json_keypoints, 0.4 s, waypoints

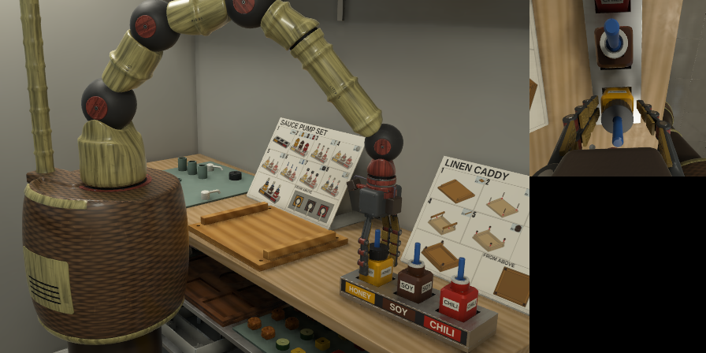R 261 -609 91, 0 0 -100, -98 22 1, 76. Base. Camera -937 -1148 664, 78 56 -28, 58 -82 0
{"arm": {"points": [261.2, -609.9, 210.8, 307.6, -619.9, 90.5, 213.6, -599.0, 91.1]}, "base": [0.0, 0.0, 0.000]}

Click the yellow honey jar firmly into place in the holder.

{"arm": {"points": [260.3, -608.6, 204.8, 293.2, -615.9, 84.7, 226.5, -601.0, 85.0]}, "base": [0.0, 0.1, 0.000]}
